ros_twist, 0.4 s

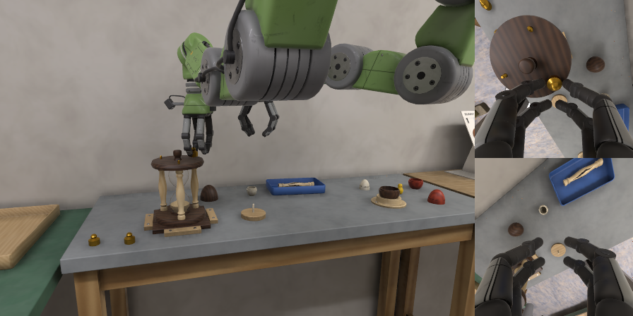R 593 -175 227, 0 1 -100, -82 -58 0, 32, tips 19 -24 146, 18 24 146, -18 24 146, -18 -23 146. L 600 30 192, 0 0 -100, 67 -74 -1, 26, tips 18 21 147, 18 -21 147, -18 -10 143, -18 10 143. Base. Camera -131 440 334, 79 -58 -20, -60 -80 -1

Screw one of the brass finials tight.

right_twist: {linear: {x: 0.000, y: 0.000, z: 0.000}, angular: {x: 0.00, y: 0.00, z: 0.00}}
right_gripper: {position: 0.032}
right_thumb: {thumb_x: 0.000, thumb_y: 0.000, thumb_z: 0.000}
right_index: {index_x: 0.000, index_y: 0.000, index_z: 0.000}
right_middle: {middle_x: 0.000, middle_y: 0.000, middle_z: 0.000}
right_ring: {ring_x: 0.000, ring_y: 0.000, ring_z: 0.000}
left_twist: {linear: {x: 0.034, y: -0.013, z: 0.000}, angular: {x: 0.00, y: -0.01, z: 2.12}}
left_gripper: {position: 0.028}
left_thumb: {thumb_x: 0.000, thumb_y: -0.003, thumb_z: 0.000}
left_index: {index_x: 0.000, index_y: 0.005, index_z: 0.000}
left_middle: {middle_x: 0.000, middle_y: -0.015, middle_z: 0.006}
left_ring: {ring_x: 0.000, ring_y: 0.017, ring_z: 0.006}
cmd_vel: {linear: {x: 0.000, y: 0.000}, angular: {z: 0.000}}
